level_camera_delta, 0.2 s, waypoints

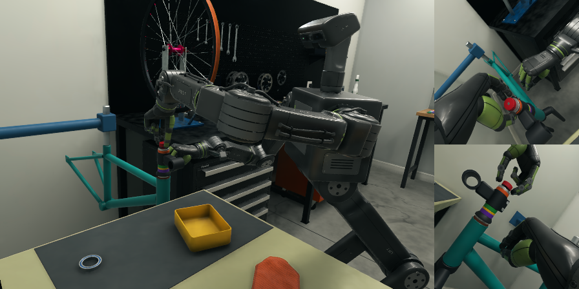R -156 397 983, -61 70 -38, -60 -72 -36, 0, tips 14 42 123, 21 51 126, 4 50 125, -12 51 122, -28 53 109. L -152 268 894, -1 100 0, 50 0 -86, 33, tips 15 -23 124, 24 -71 125, 6 -70 125, -10 -40 66, -21 -39 60. Base. Camera 414, 2 28 96, 100 -6 0

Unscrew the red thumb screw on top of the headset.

R500500500t501502500i500497500m500500500r500500500l500501500 L499501500500546500499t500500500i500500500m500500500r500500500l500500500 B500500500
